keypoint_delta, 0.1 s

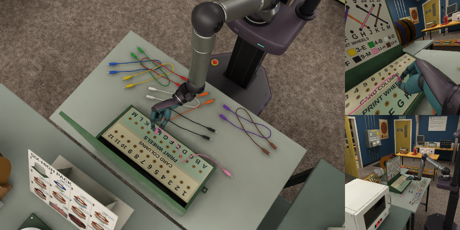R -70 1257 369, -22 53 -82, -97 -17 15, 0, tips 15 37 124, 16 58 125, 7 45 63, -10 43 56, -22 42 51. Base. Camera 2192, -1 95 32, 100 1 0

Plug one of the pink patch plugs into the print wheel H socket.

R497513497504502500495500502t501509497i502490497m500500500r500499500l501499500 B500500500
